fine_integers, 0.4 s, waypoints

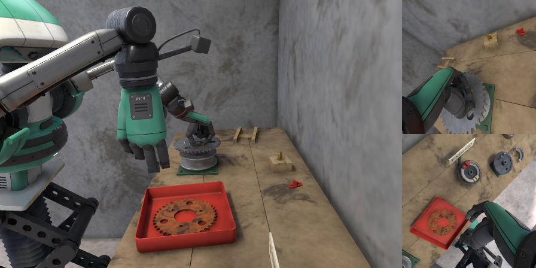R 449 -310 1059, 0 65 -76, -1 -76 -65, 39, tips 16 19 124, 24 74 125, 6 73 125, -10 40 66, -22 39 60. L 555 73 910, 0 0 -100, -88 -47 0, 2, tips 17 -34 106, 18 -58 108, 6 -43 69, -10 -40 61, -21 -39 55. Base. Camera 496 -802 1249, 6 95 -32, 99 -9 -7
44915,-31040,105944,-24381,128,36,3907,1560,1947,12403,2397,7361,12524,623,7345,12513,-1009,4038,6580,-2152,3904,5963,55543,7280,91049,-26910,16157,15,201,1748,-3372,10603,1831,-5806,10781,619,-4338,6862,-967,-4023,6102,-2061,-3937,5507,0,0,0

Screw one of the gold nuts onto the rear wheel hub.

44918,-31058,105893,-24433,85,123,3897,1548,1970,12400,2399,7348,12523,625,7337,12515,-1012,4022,6516,-2065,3916,5938,55564,7224,90950,-17889,25811,-29,0,1851,-3910,10330,2004,-4968,10376,620,-4339,6518,-964,-4119,5760,-2091,-3993,5218,-23,-60,-1
